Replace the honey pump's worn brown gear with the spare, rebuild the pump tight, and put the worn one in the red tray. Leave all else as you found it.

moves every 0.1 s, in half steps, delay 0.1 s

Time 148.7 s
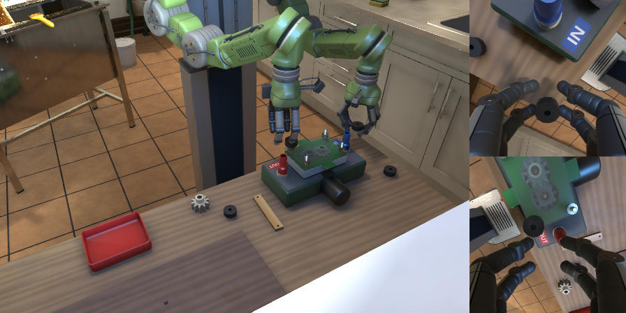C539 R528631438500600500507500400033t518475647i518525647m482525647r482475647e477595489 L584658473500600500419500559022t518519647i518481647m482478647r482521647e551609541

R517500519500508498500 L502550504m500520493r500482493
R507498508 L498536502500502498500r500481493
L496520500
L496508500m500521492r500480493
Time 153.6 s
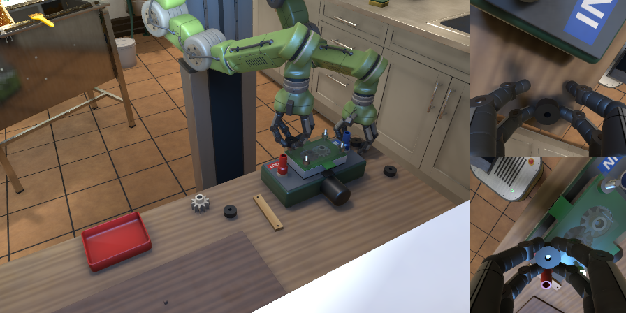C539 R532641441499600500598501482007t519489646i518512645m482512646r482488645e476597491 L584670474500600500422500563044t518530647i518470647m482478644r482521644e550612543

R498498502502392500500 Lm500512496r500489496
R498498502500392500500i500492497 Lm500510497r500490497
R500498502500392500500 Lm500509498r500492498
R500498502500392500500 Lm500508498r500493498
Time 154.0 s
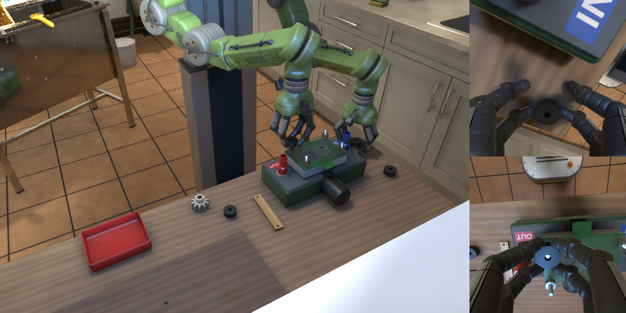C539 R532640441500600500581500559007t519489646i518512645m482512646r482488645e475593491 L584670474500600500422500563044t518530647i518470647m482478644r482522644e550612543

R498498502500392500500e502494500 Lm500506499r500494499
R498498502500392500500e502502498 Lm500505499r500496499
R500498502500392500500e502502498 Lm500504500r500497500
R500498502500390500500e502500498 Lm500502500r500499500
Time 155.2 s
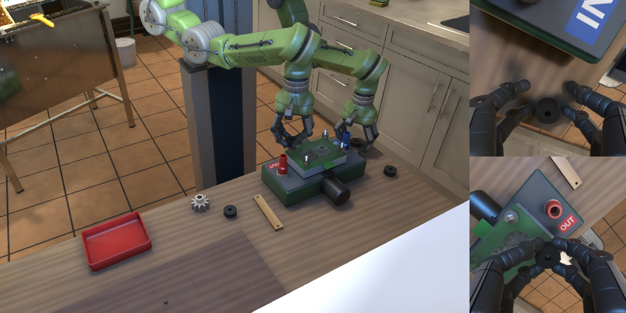C539 R532640441500600500400500508007t519489646i518512645m482512645r482488645e475593491 L584670474500600500422500563044t518530647i518470647m482471647r482529647e550613543

R498498502500392500500e502500498
R498498502500392500500e502500498 Lm500499500
R498498502500394500500t499505498i501492497m501493497r501508497e502498500
R498496502500408500500t500502499i500497499m500497499r500503499
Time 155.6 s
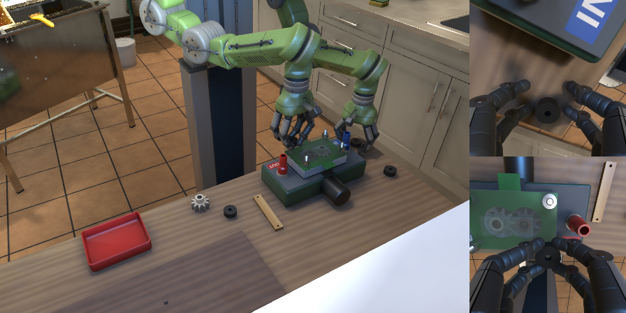C539 R532640441500600500425500434007t519489645i518512645m482512645r482488645e475593491 L585670474500600500422500563044t518530647i518470647m482471647r482530647e550613543

R498498502500426500500t500499500i500501500m500501500r500499500
R498498502500456500500t500499500i500501500
Rt500498500i500502500m500502500r500498500
Rt500497500i500502500m500502500r500498500
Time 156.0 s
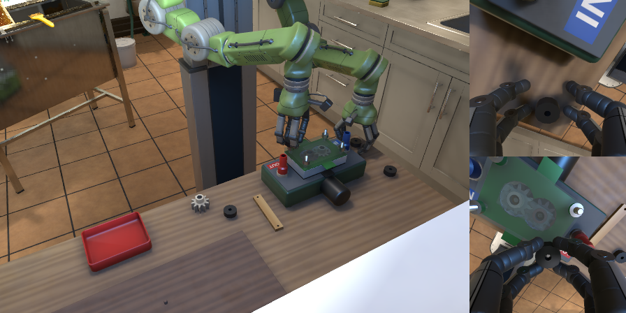C539 R532640441500600500453500412011t519487646i518515646m482514646r482486646e475591492 L584670474500600500422500563044t518530647i518470647m482470647r482530647e550613543

Rt500494500i500505500m500505500r500495500
Rt500493500i500507500m500507500r500494500
R498498502500520500500t500495501i500505501m500505501r500495501 L500492500
R498498502500546500500 L500482502
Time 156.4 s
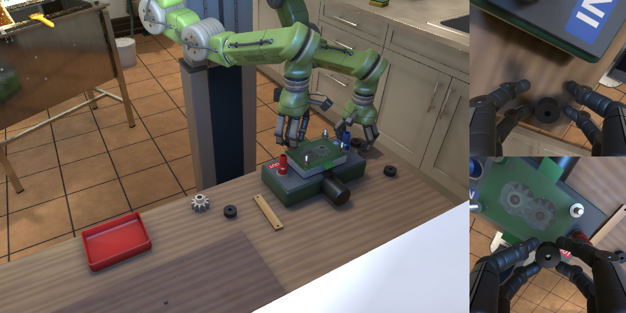C539 R532640441500600500448500415024t519480646i518520646m482520646r482481646e475591492 L585669474500600500423500563044t518530647i518470647m482470647r482530647e550613542

R500498502500574500500t500499501 L498470502
R500500502498594500500r500499500 L498456502
R498500500498604500500 L498458502
R498498502500608498500 L498468502
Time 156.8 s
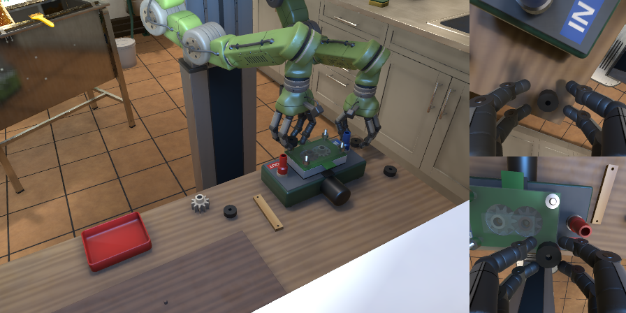C539 R532640441499600500407499464026t519479647i518521647m482521647r482479646e476595491 L585661474500600500422500563044t518530647i518470647m482470647r482530647e550610542

R498498502500608498500 L498482500
R498500502500608500500
R498500500500608500500
R500498500500608500500e504508498
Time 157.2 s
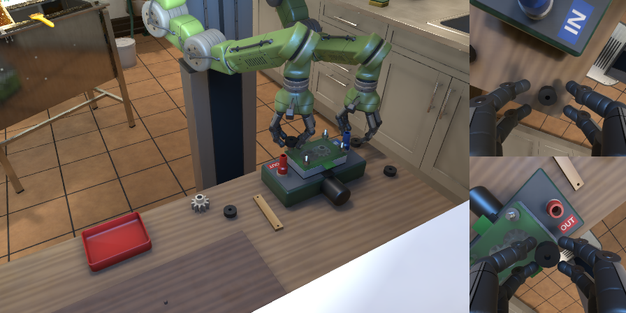C539 R532640441500600500410500543026t519479647i518521647m482521647r482479646e476599490 L584659474500600500422500563044t518530647i518470647m482470647r482530647e550609542

R498498502500608500500
R498498502498608500500e502498500 Le500502498
R498500502498608500500
R498500502500608500500e502500498 Le500502498
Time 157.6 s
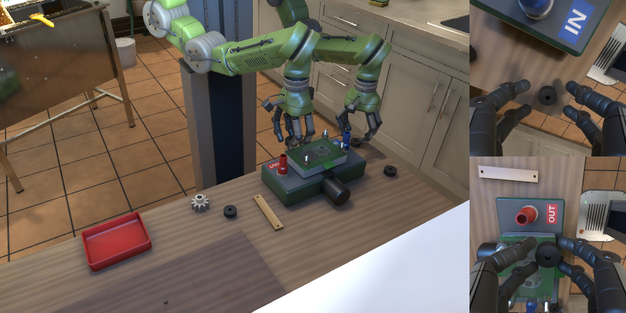C539 R532640441500600500469500595026t519479647i518521647m482521647r482479646e477600490 L584659474500600500423500563044t518530647i518470647m482470647r482530647e550609542

R500498502500608500500e504498498
R498498502500608500500e500494500 Le500502498
R498500502500608498500
R498500502500608498500
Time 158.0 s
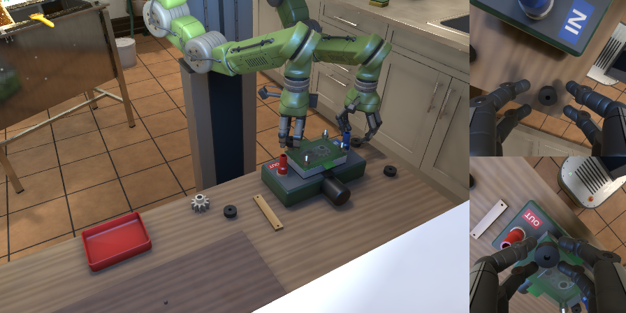C539 R532640441500600500547500588026t519479647i518521647m482521647r482479646e477600490 L585659474500600500423500563044t518530647i518470647m482470647r482530647e550610542

R498500502500608500500
R500498500500608500500
R500498500500608500500
R498498502500608500500
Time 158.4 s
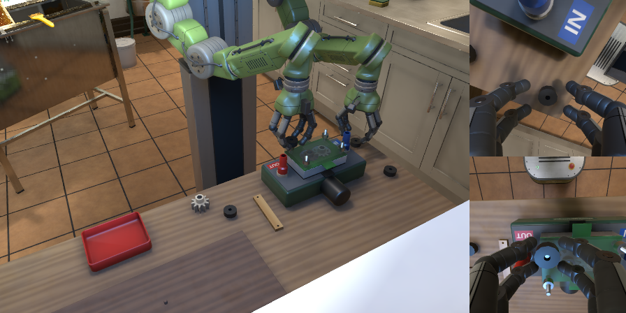C539 R532640441500600500597500526026t519479647i518521647m482521647r482479646e478604489 L584659474500600500422500563044t518530647i518470647m482470647r482530647e550610542

R498498502498606500500
R498500502498606500500t500501500i500499500m500499500r500501500
R498498502500608498500t500505500i500495500m500495500r500504500
R498498500500608498500
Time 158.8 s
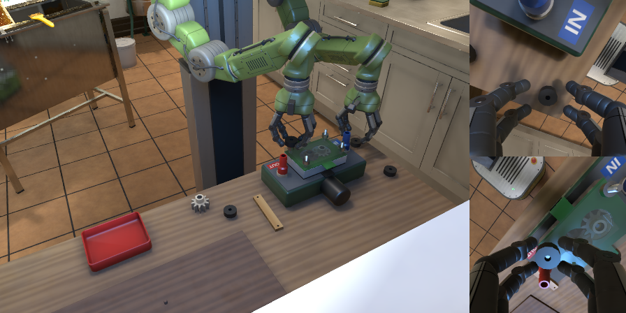C539 R532640441500600500586500449023t519481647i518520647m482520647r482480646e478606489 L585659474500600500422500563044t518530647i518470647m482470647r482530647e550610542

R498498500500596500500t500505500i500495500m500495500r500504500
R498498502500576500500t500504500i500495500m500496500r500505500
R498500502500548500500t500501500i500499500m500499500r500501500
R498500502t500504498i500494498m500494498r500505498
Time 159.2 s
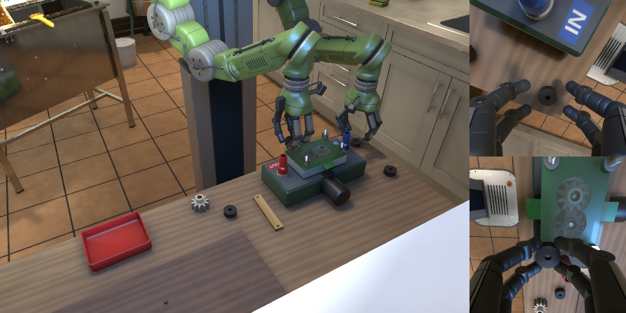C539 R532640441500600500545501410013t519486647i518515647m482515647r482485646e478605489 L585659474500600500422500563044t518530647i518470647m482470647r482530647e550610542

Rt500507497i500490496m500489496r500509496
Rt500508496i500487494m500487494r500512495
Ri500488495
R498498502498482500500t500505498e498490502 Le500502498
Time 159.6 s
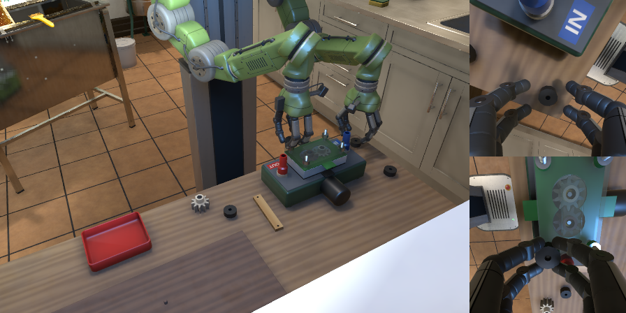C539 R532640441499600500543501410007t519490645i518513645m482512645r482486645e478605489 L585659473500600500422500563044t518530647i518470647m482470647r482530647e550610542

R498496502500454500500m500490496
R498496502500426500500t499504499i500490496m500492497r500510496
R498496502500406500500
R498496502500396500500m500491496r500511496
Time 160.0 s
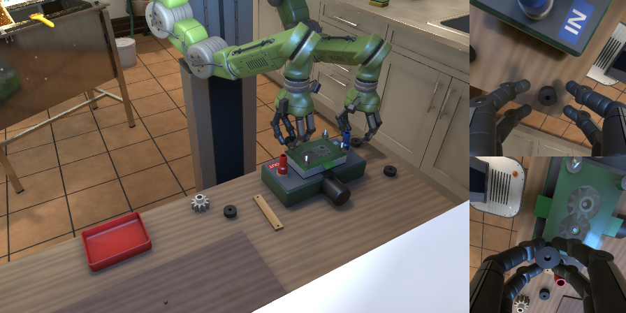C539 R532640441499600500582501442007t519490645i518513645m482512645r482486645e477602490 L584659474500600500422500563044t518530647i518470647m482470647r482530647e550610542

R498498502500392500500
R498498502500392500500
R498496502500392500500
R500496502500392500500
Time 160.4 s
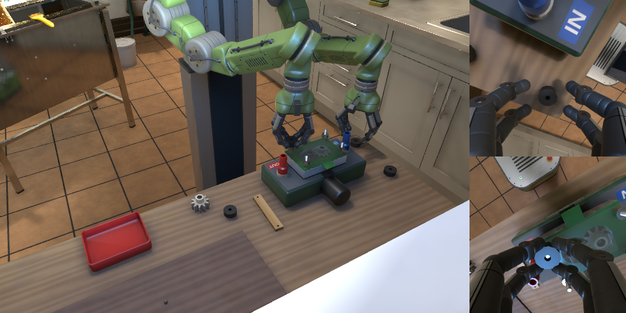C539 R532640441500600500598500519007t519490645i518513645m482512645r482486645e476599491 L584659474500600500422500563044t518530647i518470647m482470647r482530647e550610542

R500498502500392500500
R500496502500392500500
R500496502500392500500 L500498502
R500496502500392500500
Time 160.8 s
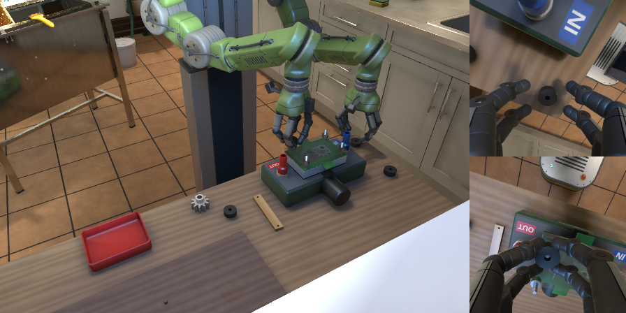C539 R532640441500600500554500584007t519490645i518513645m482511645r482486645e476595491 L584659474500600500423500563044t518530647i518470647m482470647r482530647e550610542

R500496502500392500500
R500496502500392500500
R500496502500392500500e502494498
R500496502500392500500
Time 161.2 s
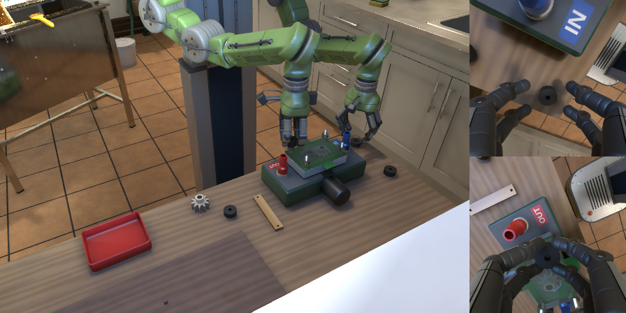C539 R532640441500600500476500597007t519490645i518513645m482512645r482486645e475592492 L585659474500600500422500563044t518530647i518470647m482470647r482530647e550610542

R500496502500392500500e502498498
R500498502500392502500e504502498
R500496502500392500500e504500498
R500496504500392500500e502498498
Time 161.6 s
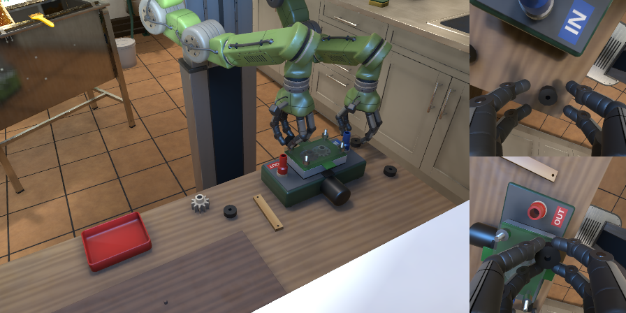C539 R532640441500600500413500550007t519490645i518513646m482512645r482486645e475592491 L585659474500600500422500563044t518530647i518470647m482470647r482530647e550610542

R500496504500392500500e502500498
R500496504500390500500e502500498
R500496504500392500500e502500498
R498496504500392500500e502500498
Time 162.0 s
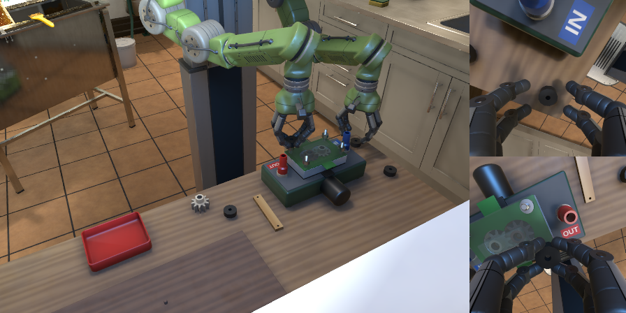C539 R532640441500600500404500472007t519490645i518513646m482512645r482487645e475592492 L585659473500600500422500563044t518530647i518470647m482470647r482530647e550610542

R498496504500392500500t500504498m500492497r500510496
R500496502500404502500t500502499i500496498m500497499r500505498e502496498 Le500498498
R498498502500422502500t500499500i500501500m500501500r500499500
R498498502500452500500e502502498 Le500498498
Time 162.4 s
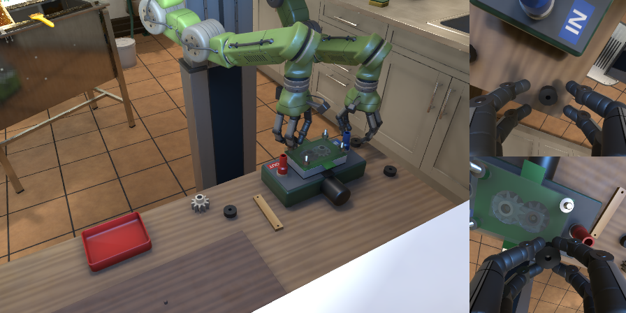C539 R532640441499600500445500416008t519490645i518514646m482513646r482486646e475591492 L585659474500600500422500563044t518530647i518470647m482470647r482530647e550610542

R498498502500480500500t500498500i500501500m500501500r500498500
R498498502500496500500t500497500i500502500m500502500r500498500
Rt500495500i500503500m500504500r500496500
Rt499491501i500506500m500507500r500494500
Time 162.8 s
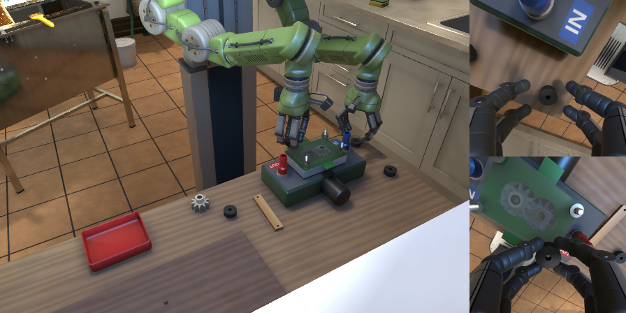C539 R532640441500600500453500412014t519486645i518517646m482515646r482483646e475592492 L585659474500600500422500563044t518530647i518470647m482470647r482530647e550610542

R498498502500512500500i500506500m500508500r500496500
R498500502500538500500i500503501m500505501r500498501
R498500500500566500500m500502501
R500498500500590500500r500500501
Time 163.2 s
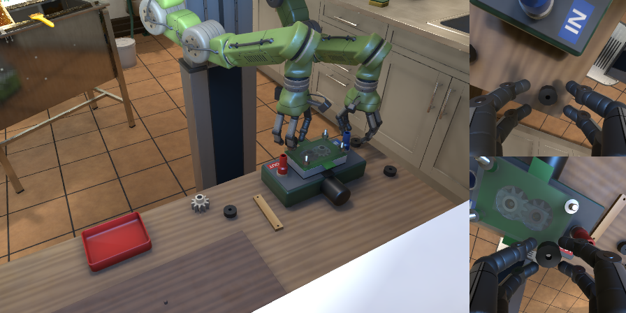C539 R532640441500600500431500428026t518479646i518521647m482522646r482479646e475593491 L585659474500600500422500563044t518530647i518470647m482470647r482530647e550610542

R498500502500602500500m500499500
R498500502498608500500
R498498502498608500500
R498498502500608498500
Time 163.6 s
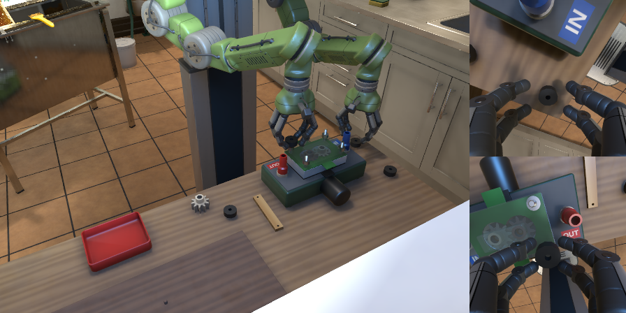C539 R532640441499600500400499498026t518479646i518521647m482521647r482479647e476597491 L585659474500600500422500563044t518530647i518470647m482470647r482530647e550610542

R498498502500608498500
R498500502500608500500e502502498
R500500502500608500500
R498500502500608500500e502500500
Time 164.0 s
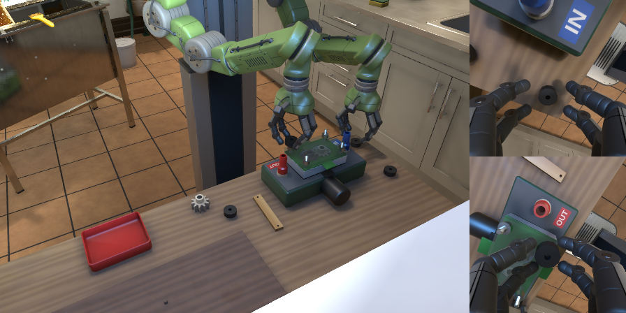C539 R532640441500600500429500571026t518479646i518521647m482521647r482479647e477600490 L585659474500600500422500563044t518530647i518470647m482470647r482530647e550609542

R498500502498608500500e504500500
R498498502498608500500e504500500
R498498502500608500500e504502498
R498498500500608500500e504498498
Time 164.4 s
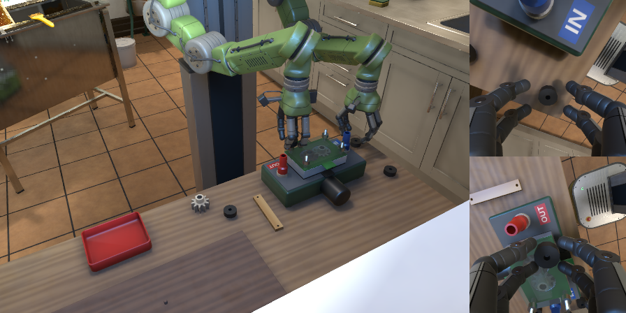C539 R532640441500600500503500600026t518479646i518521647m482521647r482479647e477600490 L585659474500600500422500563044t518530647i518470647m482470647r482530647e550609542

R498500500500608500500e500496500
R500498500500608498500e502500500
R498498502500608498500e502502500
R498498502500608500500e502500500
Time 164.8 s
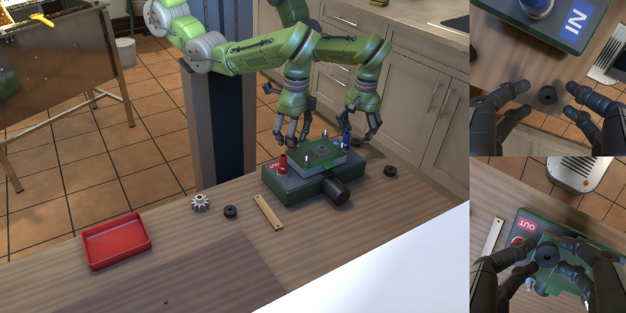C539 R532640441500600500574500567026t518479646i518521647m482521646r482479647e477600490 L585659474500600500422500563044t518530647i518470647m482470647r482530647e550609542

R498498502500608500500e500496500
R498500502498608500500e502500500
R498500502498608500500e502502500
R500498502500608498500e502500500
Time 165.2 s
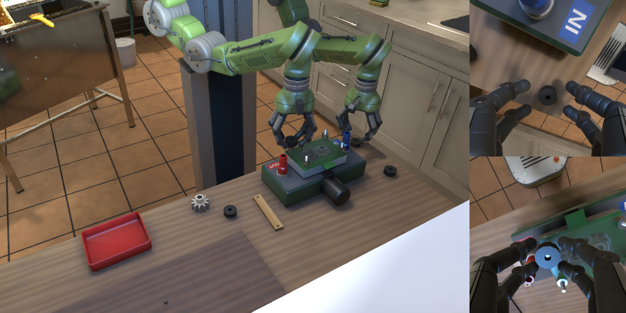C539 R532640441499600500600501492026t518479646i518521647m482521646r482479647e477600490 L585659474500600500422500563044t518530647i518470647m482470647r482530647e550609542

R500498500500608498500t500504501i500494500m500495500r500505500e502498498
R498500500500608500500e500500500
R498500502500600500500t500505500i500494500m500495500r500505500e500500500
R498498502500584500500t500505500i500496500m500495500r500505500
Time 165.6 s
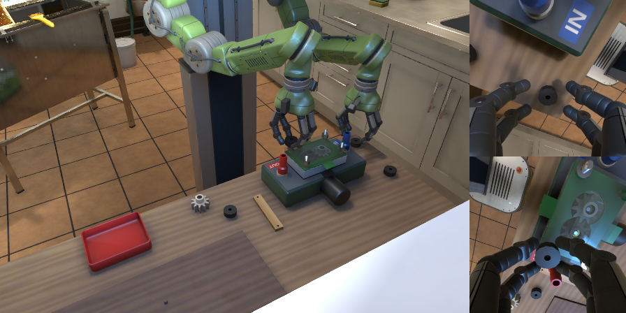C539 R532640441500600500565500424017t518483647i518516647m482517647r482484647e477600490 L585659474500600500422500563044t518530647i518470647m482470647r482530647e550609542

R498498502500558500500t500504499i500495498m500496499r500505499
R498498502498528500500t500506497i500490496m500491496r500509496
Rt500506497m500491496
Rt500506498i500491497m500490497r500509497
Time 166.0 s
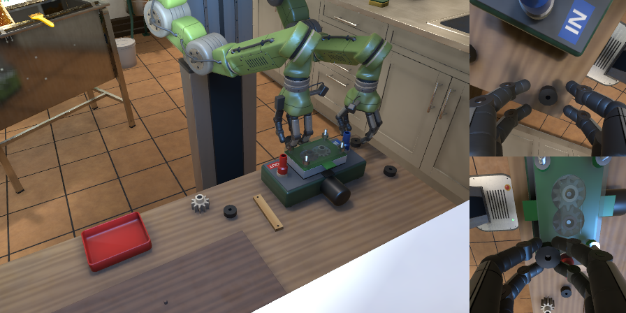C539 R532640441499600500542500409008t518487645i518512646m482514646r482487646e477601490 L585659474500600500422500563044t518530647i518470647m482470647r482530647e550609542

hold
hold
Rt500505498
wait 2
R500496504500472500500
R500496504500442500500
R498496504502418500500t500505498i500491496m500491496r500509496
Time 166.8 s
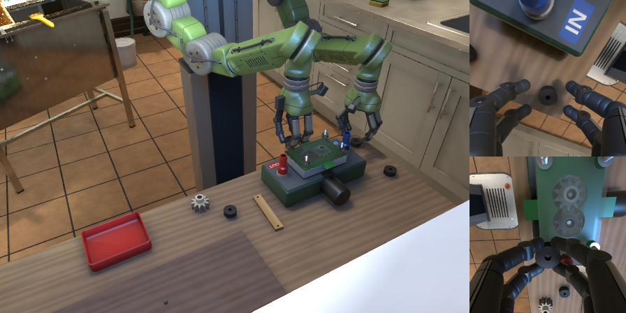C539 R532640441499600500555500416007t519489645i518511646m482513646r482488646e477600490 L585659474500600500422500563044t518530647i518470647m482470647r482530647e550609542

R498496504502400500500t500506498i500490496m500490496r500511496
R500496504500392500500i500489496m500489496
R500496504500392500500t500506498m500489496
R500496504502392500500i500491496m500490496
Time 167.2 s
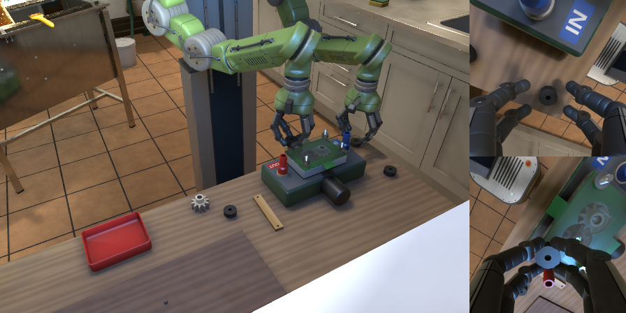C539 R532640441499600500597501474005t519490645i518510646m482513646r482488646e476596491 L585659473500600500422500563044t518530647i518470647m482470647r482530647e550609542

R498496504502390500500t499503499i500494497m500493497r500508497
R498496504500390500500t499502499i500496498m500495498r500506497
R500496504500392500500t499501500i500497499m500496499r500505498
R500496504500392500500t499500500i500498499m500497499r500504499
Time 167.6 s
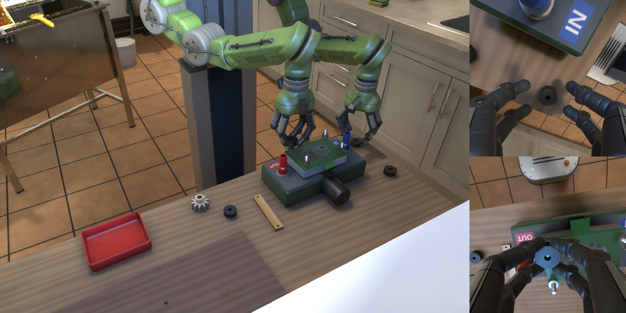C539 R532640441499600500585500552005t519489646i518511646m482513646r482487646e475593491 L585659474500600500422500563044t518530647i518470647m482470647r482530647e550609542

R498496502500390500500i500499499r500504499e500496498
R500498502500390500500i500499500m500498500r500503499
R500498502500392500500m500499500e502500498
R500496502500392500500t499500500i500499500e502504498
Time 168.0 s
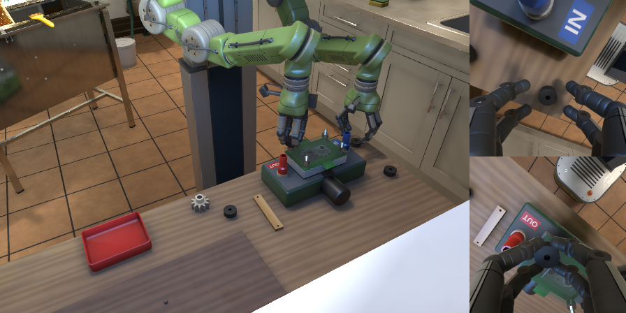C539 R532640441500600500521500598007t519488646i518511646m482513646r482486647e475592492 L585659474500600500423500563044t518530647i518470647m482470647r482530647e550610542

R500498502500392500500i500500499r500503499
R500498502500392502500
R500498504500390502500r500502499
R500498504500390500500
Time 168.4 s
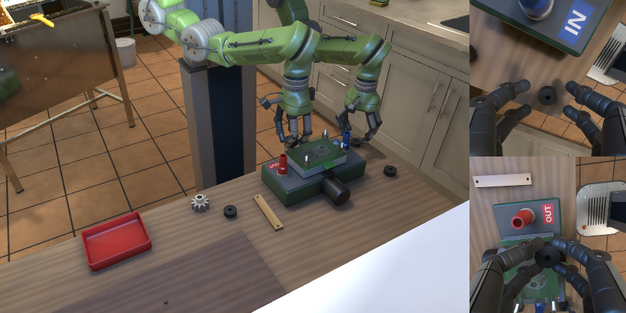C539 R532640441499600500444500583007t519488646i518512646m482513647r482486647e475590492 L584659474500600500422500563044t518530647i518470647m482470647r482530647e550610542

R500498504502392500500
R500498504502392500500i500499500r500503499
R500498504500392500500t500501500i500498500m500497499r500504499
R500498504500392500500
